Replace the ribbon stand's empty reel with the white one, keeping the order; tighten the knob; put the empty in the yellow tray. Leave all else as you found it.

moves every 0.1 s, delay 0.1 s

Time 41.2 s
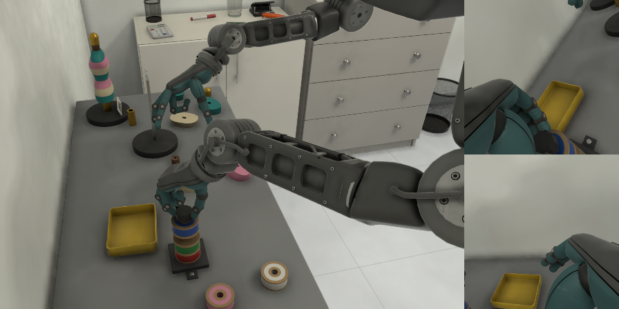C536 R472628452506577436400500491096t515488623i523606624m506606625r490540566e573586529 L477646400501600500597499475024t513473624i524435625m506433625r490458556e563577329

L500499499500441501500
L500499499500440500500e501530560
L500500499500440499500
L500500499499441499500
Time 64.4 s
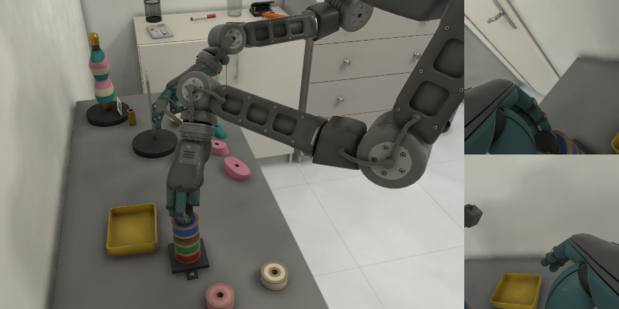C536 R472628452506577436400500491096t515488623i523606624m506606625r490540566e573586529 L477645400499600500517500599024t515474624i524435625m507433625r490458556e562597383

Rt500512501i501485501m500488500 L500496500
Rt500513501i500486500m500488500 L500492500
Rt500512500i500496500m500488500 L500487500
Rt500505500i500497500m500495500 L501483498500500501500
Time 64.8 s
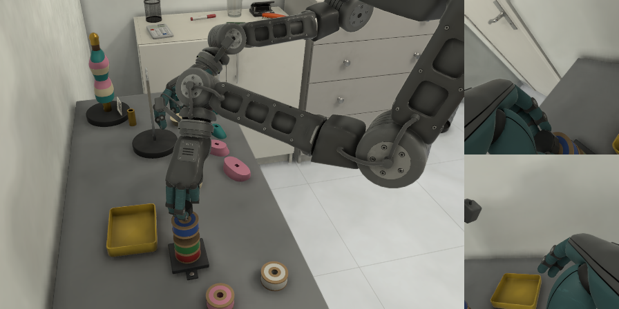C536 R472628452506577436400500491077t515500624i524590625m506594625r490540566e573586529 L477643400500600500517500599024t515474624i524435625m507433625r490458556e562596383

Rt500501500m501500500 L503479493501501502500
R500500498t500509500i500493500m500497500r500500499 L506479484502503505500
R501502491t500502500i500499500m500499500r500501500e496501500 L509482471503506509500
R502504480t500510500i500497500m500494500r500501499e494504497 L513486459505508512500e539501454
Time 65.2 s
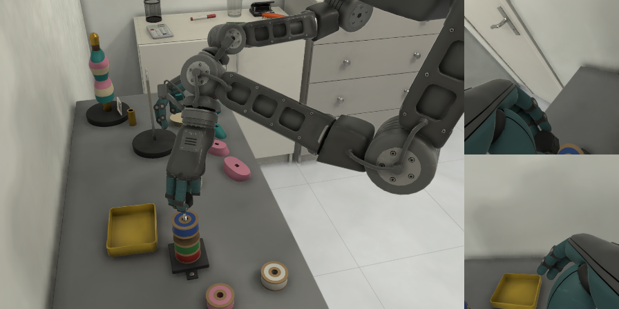C536 R472628451506577436400500491066t515507624i524586625m506590625r490540565e573586529 L478634396495600502519499598024t515474624i524435625m507433625r490458556e564597380

R503508466t500497500i500502500m500499500r500500501e490508490 L515488452506509514500e547496447
R504510454e486512485 L515488450506510516500e552490446
R505512447e481513483 L515487450506510516500e554483447
R505513446i500501500m500501500e478514481 L515487450506510516500e554475447
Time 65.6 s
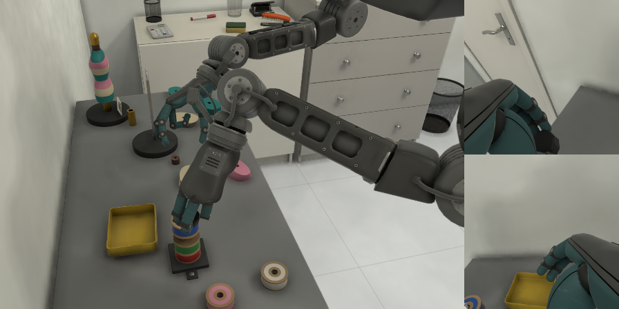C536 R474631437506577436400500491066t515507624i524587625m506588625r490540566e569589525 L483629378476596512532497595024t516474624i524435625m507433625r490458556e582596361

R504514445e477513479 L515487450506510516500e553467447
R504514445e475513477 L515488451505510516500e550459449
R505514447e474511478 L513489454505509514500
R504515453e474509481 L511490460505508513500
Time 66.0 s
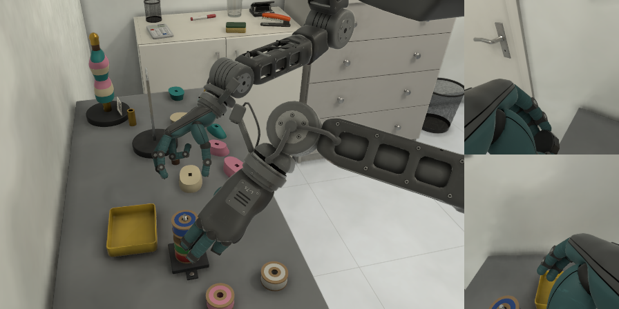C536 R476637415506577437400500491068t515506624i524588625m506588625r490540566e560595517 L489624359459588523546498589024t516474624i524435625m507433625r490458556e604583340

R503516468e477506488 L508492471504507510500
R501514483e483503496 L506495481503505507500
R501509496
hold
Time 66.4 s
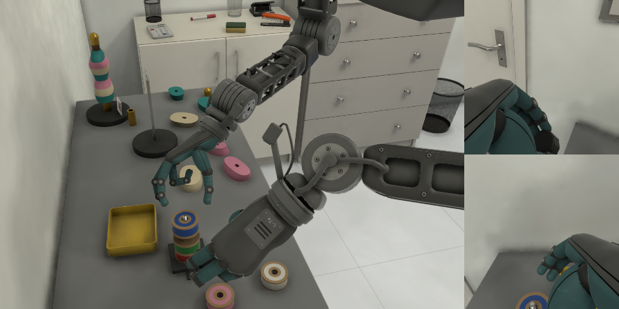C536 R477643404505577437400500491068t515506624i524588625m506588625r490540566e551597511 L492621348450581531553500585024t516474624i524435625m507433625r490458556e615569328

R500501500 L500500500
hold
hold
hold
R500505499499500500500
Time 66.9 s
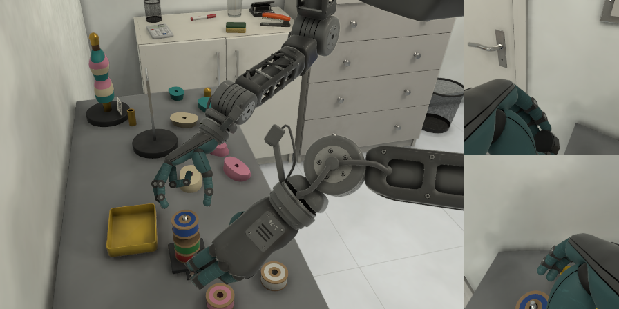C536 R477644404505577436400500491068t515506624i524588625m506588625r490540566e550597511 L492621348450581531553500585024t515474624i524435625m507433625r490458556e615568328

R500511497e492501501
R499516495e487501501
R498517495
R500516495
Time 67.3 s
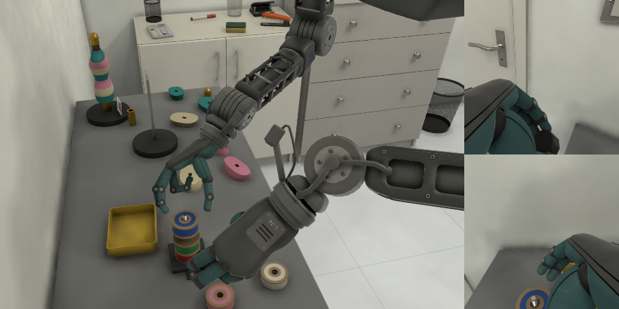C536 R477647403505577436400500491068t515506624i524588625m506588625r490540566e548598511 L492621348450581531553500585024t515474624i524435625m507433625r490458556e615568328

R501514495
R501508497
Lt505472490r499499500
hold
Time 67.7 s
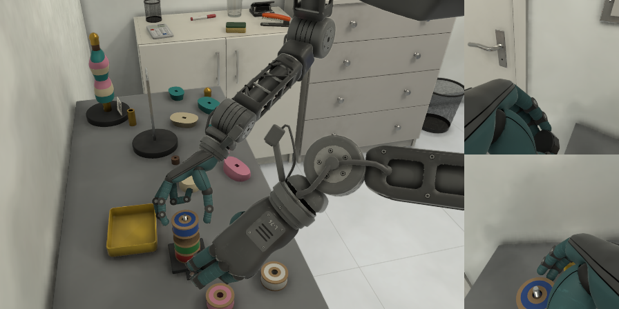C536 R477653401505576436400500491068t515506624i524588625m506588625r490540566e547598508 L492621348450581531553500585024t515474624i524435625m507433625r490458556e615568328

hold
hold
Rt500505500i500495500m500495500
hold
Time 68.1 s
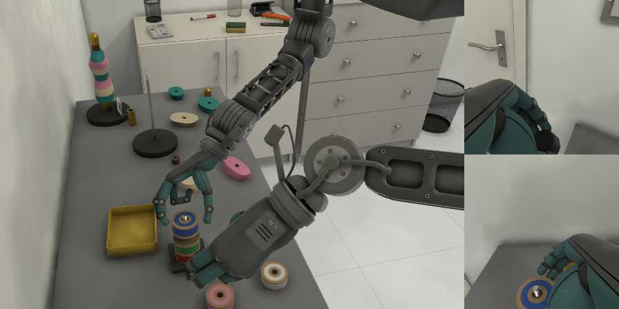C536 R477653401505576436400500491068t515506624i524588625m506588625r490540566e548598508 L492621348450581531553500585024t517474624i524435625m507434625r489457556e615568328

Rt500505500i500495500m500495500 Lt502472490
Rt500504500i500495500m500495500
Rt500504500i500495500m500495500
Rt500504500i500495500m500495500
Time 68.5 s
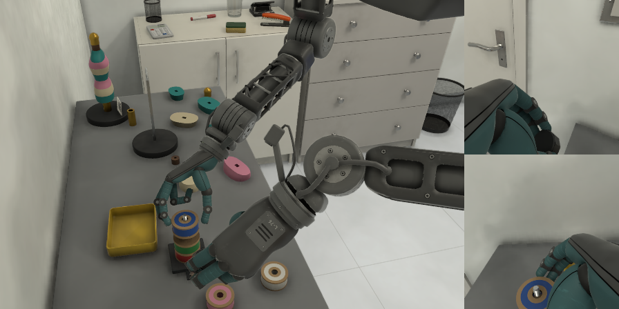C536 R477653401505577436400500491056t515511624i524582625m506582625r490540566e548598508 L492621348450581531553500585024t517474624i524435625m507434625r489457556e615568328

Rt500504500i499500500m500495500
Rt500504500i500501500m501500500 L500500500
Rt500502500i500498500m500499500
Rt500508499i500494499m500495498r500500498
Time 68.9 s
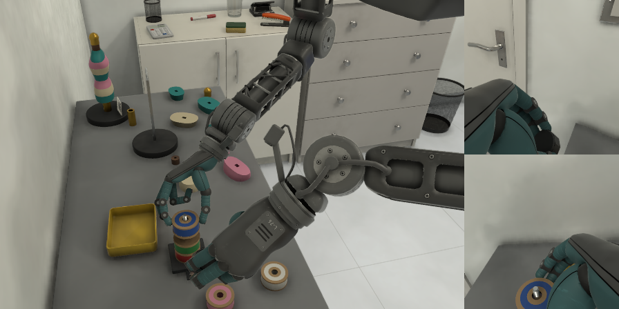C536 R477653401505577436400500491051t515514624i523580626m506579626r490540566e547598508 L492621348450581531553500585024t517474624i524435625m507434625r489457556e615568328

Rt501514498i499491499m499491498r500500497 Lt501472490
R500500500t501516498i499490499m500490498
Rt501517497i499490499m500489498r500500497
Rm500490498r500500497
hold
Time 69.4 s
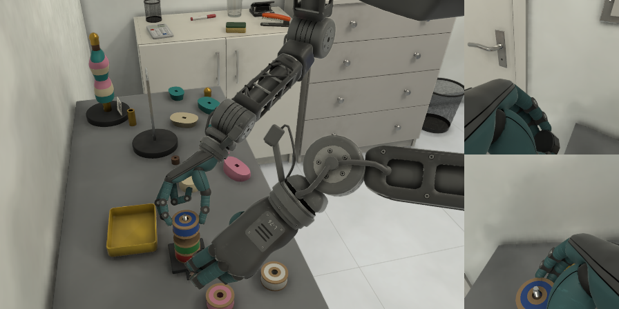C536 R477653401505576436400500491047t515516624i524579625m506578625r490540563e547598508 L492621348450581531553500585024t516474624i524435625m507434625r489457556e615568328

Rr500501497
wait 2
Rr500501497
hold
R500496500
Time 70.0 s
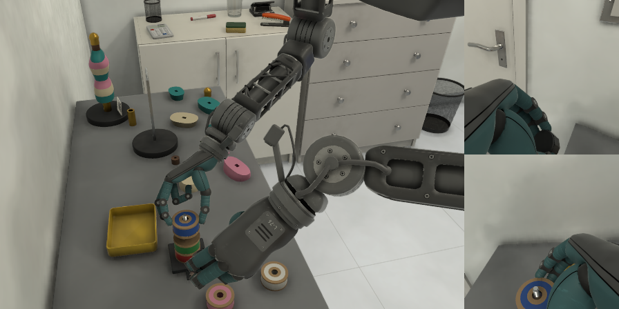C536 R477653401505577436400500491047t516516624i524579625m506578625r490541558e547598508 L492621348450581531553500585024t516474624i524435625m507434625r489457556e615568328

R500488500r500501499e495500506
R500480500e489499512
R500474501e487499513
R507474502
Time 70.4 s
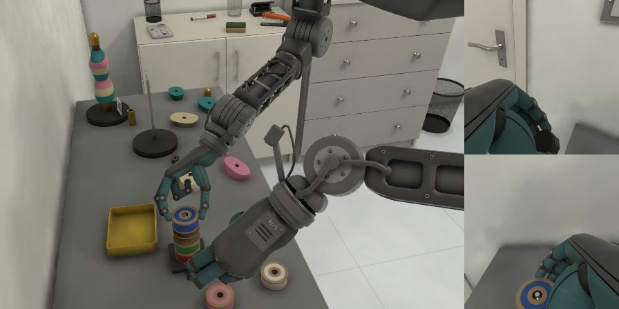C536 R477649401505577436400500491047t515516624i524579625m506578625r490543556e546598511 L492621348450581531553500585024t516474624i524435625m507434625r489457556e615568328

R517478504500501499500
R532488507500502499500e523496513
R544497510500502500500e529493517
R548509512500503500500e537491515
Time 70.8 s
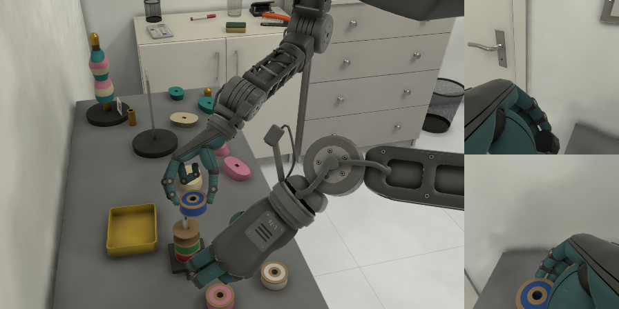C536 R483640403505577436400500493047t515516624i524578625m506578625r490543556e549597515 L492621348450581531553500585024t516474624i524435625m507434625r489457556e615568328

R545523511500503500500e540490507
R534537507500503500500e526493502
R521547504500503500500e507499498
R509550502e495503493
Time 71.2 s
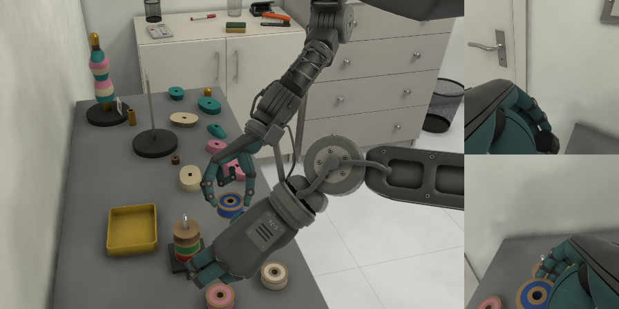C536 R500648407502577436400500497047t515516624i524578625m506578625r490543556e562593519 L492621348450581531553500585024t516474624i524435625m507434625r489457556e615568328

R503549501500502500500e494505487
R501542500e491505487
R500533500e490504490
R499523501e493503492
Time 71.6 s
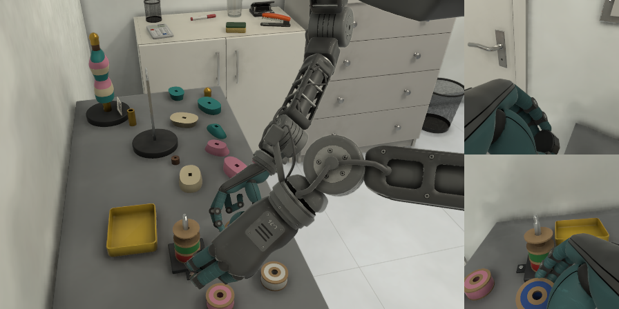C536 R503667408500576436400500500047t515516624i524578625m506578625r490543556e560595515 L492621348450581531553500585024t516474624i524435625m507434625r489457556e615568328

R499515500e498502493
R500508500e500501495
Re500500498
hold
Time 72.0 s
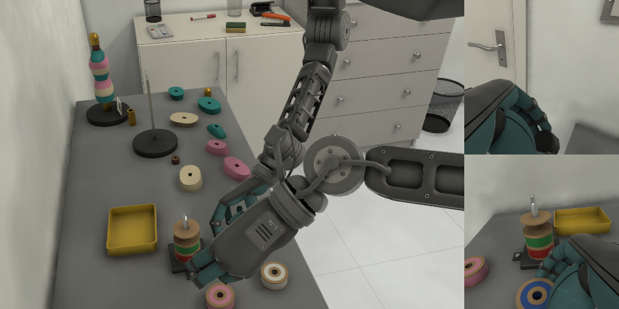C536 R503674408500576436400500500047t515516624i524578625m506578625r490543556e559596512 L492621348450581531553500585024t516474624i524435625m507434625r489457556e615568328

R500500500
hold
Rt500513498i499493499m500493498
Rt500504500i500498500m500498500
Rt500499500i500501500m500501500
Rt500497500i500504500m500503500
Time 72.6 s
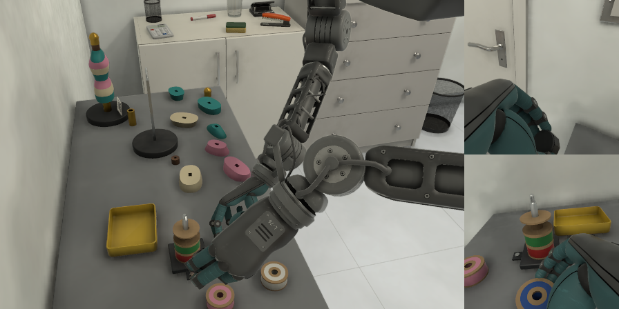C536 R503674408500577436400500500049t515515624i524579625m506578625r490543556e559596512 L492621348450581531553500585024t516474624i524435625m507434625r489457556e615568328

Rt500496500i500505500m500505500
Rt500490500i500510500m500510500r500498504
Rt500492500i500507500m500508500r500498506
Rt500495500i500504500r500498507
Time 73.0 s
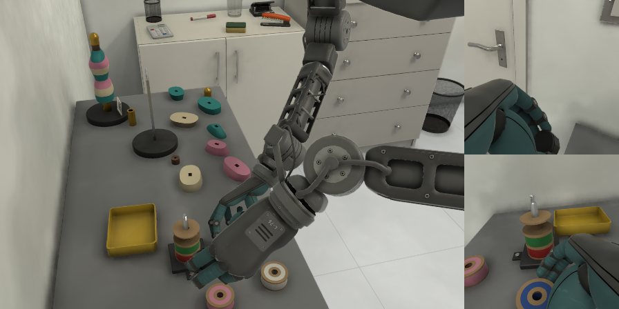C536 R503674408500577436400500500064t515508625i524587625m506586625r490541558e559596512 L492621348450581531553500585024t516474624i524435625m507434625r489457556e615568328

Rr500499506
Lt501472490
hold
Rr500500501
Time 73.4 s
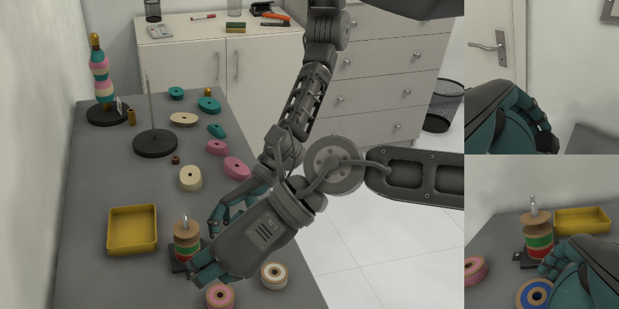C536 R503674408500577436400500500069t515505624i524589625m506588625r490540565e559596512 L492621348450581531553500585024t515474624i524435625m507433625r489457556e615568328

hold
hold
R500499500
R500492500
R500483500
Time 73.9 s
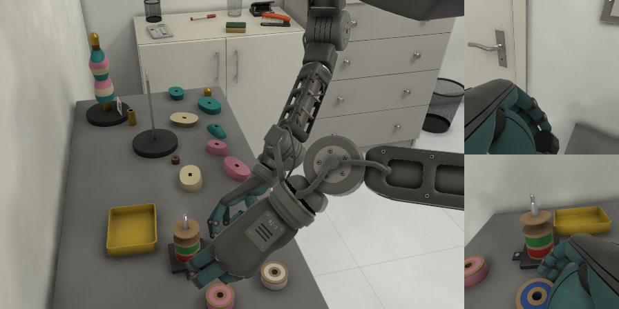C536 R503674408500577436400500500069t515505624i524589625m506588625r490540566e559596512 L492621348450581531553500585024t515474624i524435625m507433625r489457556e615568328

R500471500
R499463500502500500500
R496455499506499500500e490499515
R491451496511498500500e483502508
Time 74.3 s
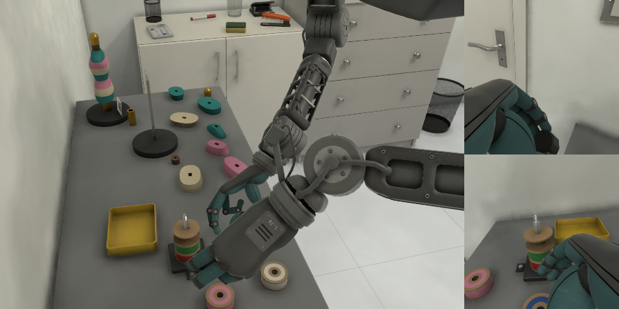C536 R502664408500577436400500500069t515505624i524589625m506588625r490540566e559595517 L492621348450581531553500585024t515474624i524435625m507433625r489457556e615568328

R480451492515497501500e475506494
R470456488518497501500e470509480
R460467485518497500500e455509470
R453481484518497500500e445506466
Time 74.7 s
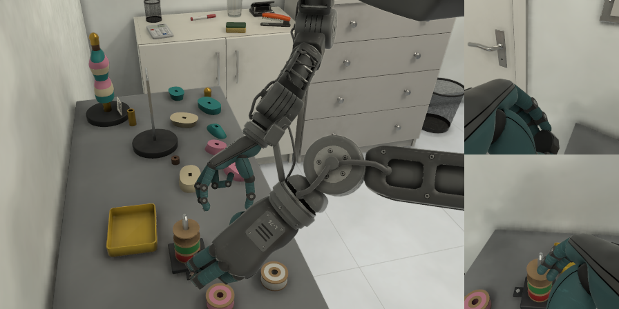C536 R496645406501588452400499497069t515505624i524589625m506588625r490540566e550597516 L492621348450581531553500585024t515474624i524435625m507433625r489457556e615568328

R456502486518497500500e451503464 Lt504473490m499514494
R466520488518497500500
R482533492514498500500
R492535496508498501500
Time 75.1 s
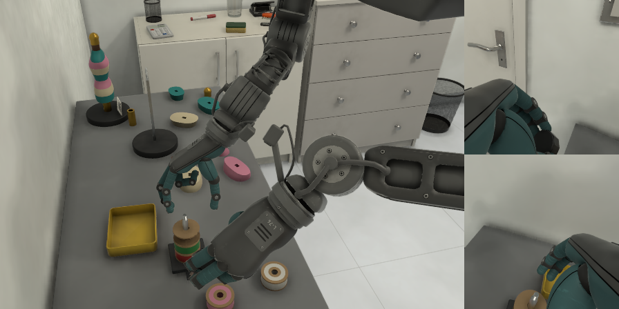C536 R479645401502597475400500492069t515505624i524589625m506588625r490540566e532598501 L491621348450581531553500585024t516474624i524435625m506433625r489457556e615568328

R498530500503499501500
R501522501
R501511500
hold
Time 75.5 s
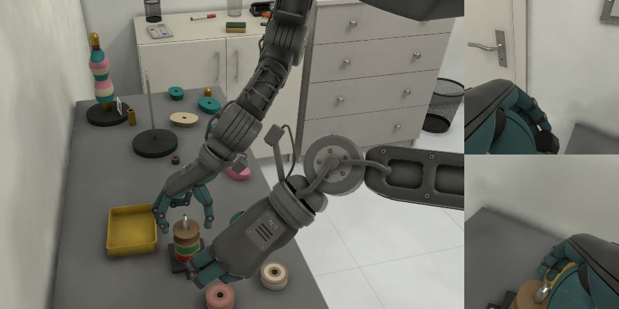C536 R477656400502598483400500491069t515505624i524589625m506588625r490540566e530598497 L492621348450581531553500585024t516474624i524435625m506434625r489457556e615568328

hold
Rt500505500i500495500m500495500
hold
Ri500495500m500495500
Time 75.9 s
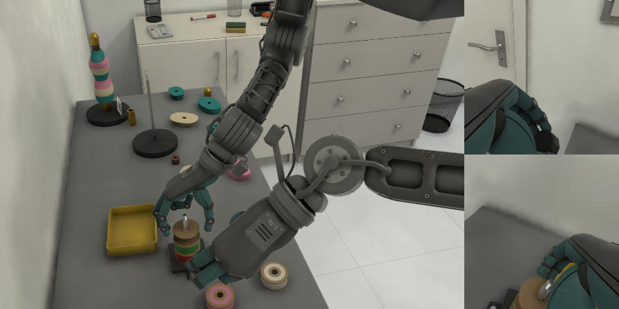C536 R477657400502598482400500491064t515507625i524586625m506586625r490540566e531598497 L492621348450581531553500585024t516474624i524435625m506434625r489457556e615568328

Rt500504500i500495500m500495500
Rt500504500i500495500m500495500
Rt500504500i500495500m500495500
Rt500504500i500495500m500495500
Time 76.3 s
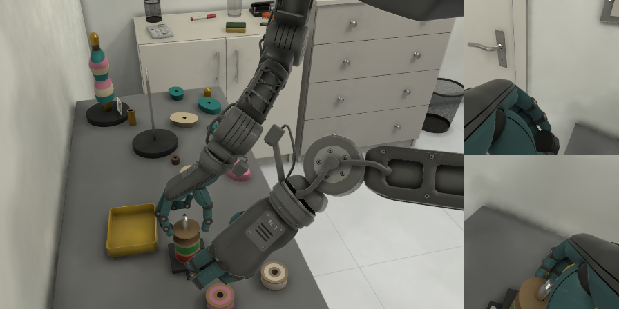C536 R477657400502598482400500491053t515512624i524580625m506580625r490540566e531598497 L492621348450581531553500585024t516474624i524435625m506434625r489457556e615568328

Rt500504500i500499500m500498500
Rt500504500i500501500m500501500
Rt500504500m500501500
Rt500504500
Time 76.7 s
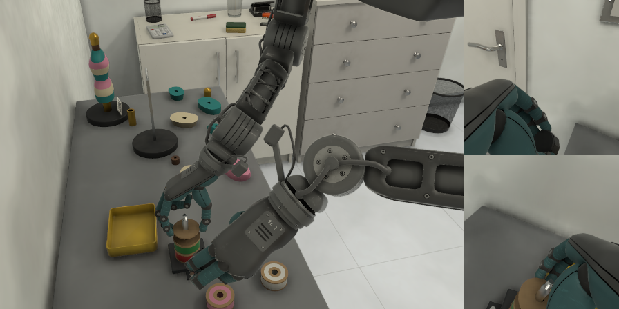C536 R477657400502598482400500491049t515516625i524580626m506579626r490540566e531598497 L492621348450581531553500585024t516474624i524435625m506434625r489457556e615568328

Rt500501500i500498500m500498500
Rt500505499i499495499m500496499r500500499
Rt500509498i499493499m500493498r500500497 Lt502473490
Rt500511498
R500500500i499494500m500494499r500500497
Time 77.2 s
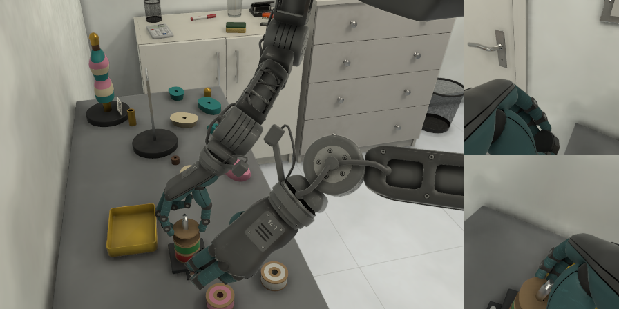C536 R477657400502598482400500491045t515518624i524578625m506578625r490540564e531598497 L492621348450581531553500585024t516474624i524435625m506434625r489457556e615568328

Rm500494499r500500497
hold
Rr500501497
hold
Rt501511499i500494499r500501497
hold
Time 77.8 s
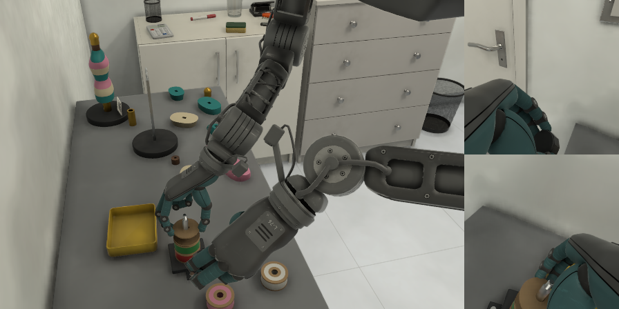C536 R477657400501598482400500491045t515518624i524578626m506578625r490541559e531598497 L492621348450581531553500585024t516474624i524435625m506434625r489457556e615568328

hold
Rr500501498
R500499500
R500492500
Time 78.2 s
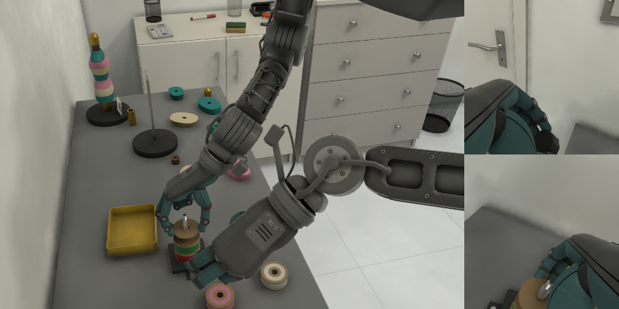C536 R477657400502598482400500491044t515518625i524577625m506577625r490541557e531598497 L492621348450581531553500585024t516474624i524435625m506434625r489457556e615568328

R500483500
R500475501e497499503
R500471500e496499503
R500469500
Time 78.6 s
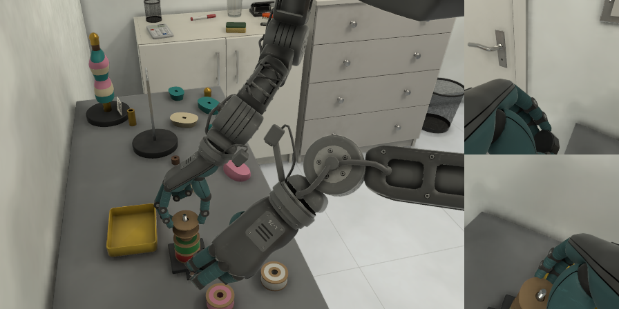C536 R477650400501598482400500491044t516518625i524577625m506577625r490542556e530598498 L492621348450581531553500585024t516474624i524435625m506434625r489457556e615568328

R500470500501501500500
R498473502501505500500
R494479503500510500500
R485491508500514499500t501510498i499491499m500496500r500501500
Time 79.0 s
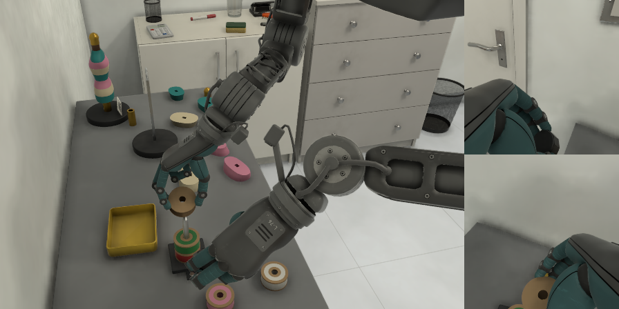C536 R477639400501599483400500495040t515521624i524578625m506573624r490542556e530598497 L492621348450581531553500585024t516474624i524435625m506434625r489457556e615568328

R475503513500517499500e489498494
R465514519500518500500e479497499
R459520522500518501500t501508499e480497499
R458525523500518500500t501506499e487497495
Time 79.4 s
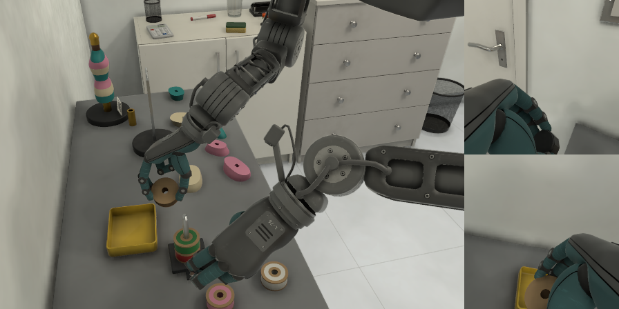C536 R466641406497598483402500518036t515522624i524576625m506570624r490543556e527597495 L492621348450581531553500585024t516474624i524435625m506434625r489457556e615568328

R460526521500518500500
R464527519500519500500t501508499
R470529516500519500500
R480530511500518500500t502510498i499491499m500498499
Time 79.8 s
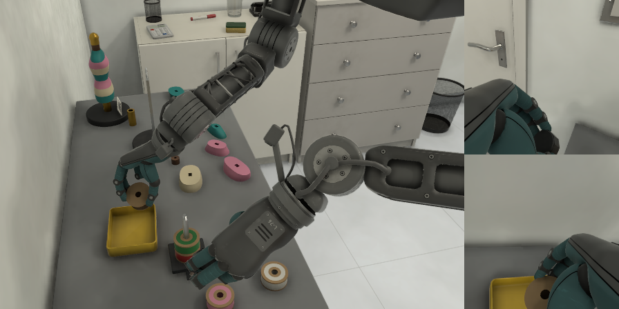C536 R450651414493598484410501543036t515522624i524576625m506570624r490543556e522596491 L492621348450581531553500585024t516474624i524435625m506434625r489457556e615568328

R489529506501516500500e489494482
R496526502501511500500t502511498e486494489
R498521501m500498500e489496495
R500513501
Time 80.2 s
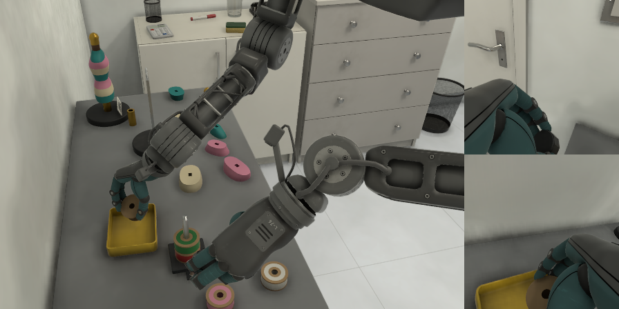C536 R445663416490599486419500559034t515523624i524575625m506569624r490543556e518594484 L492621348450581531553500585024t516474624i524435625m506434625r489457556e615568328

hold
hold
hold
hold
R500502499496501503500 Lt501473490i497515495
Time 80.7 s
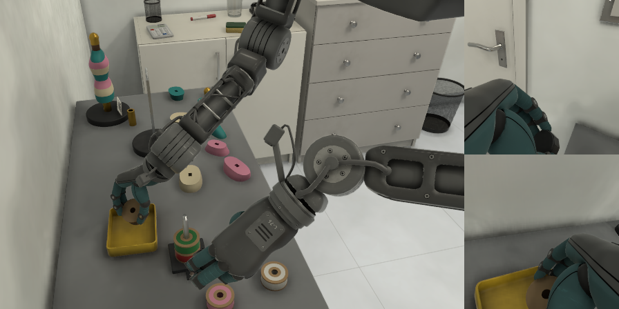C536 R445665417490599486419500559034t515523624i524575625m506569624r490543556e517594483 L492621348450581531553500585024t516474624i524435625m506434625r489457556e615568328

R500503499492503507500
R501505499489505509500
R501505498488506511500
R501506498487506512500
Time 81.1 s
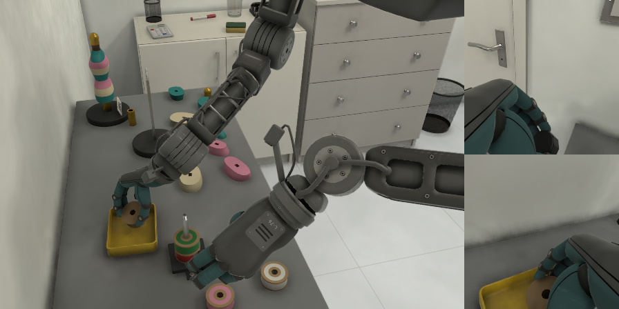C536 R445666416481595476422500563034t515523624i524575625m506569624r490543556e519595486 L492621348450581531553500585025t514474624i523435625m506433625r489457556e615568328

R501506498487506512500
R501507499487506511500
R501507498488506510500
R501509498492504507500
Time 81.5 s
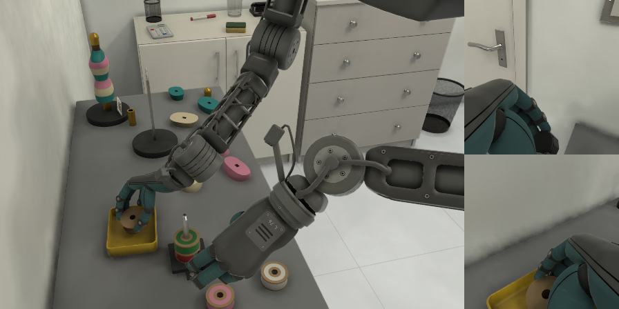C536 R445668414464585462428500569034t515523624i524575625m506569624r490543556e523596488 L492621348450581531553500585025t514474624i523435625m506433625r489457556e615568328

R500510498496502504500
R499509499
R499507500
R500505500
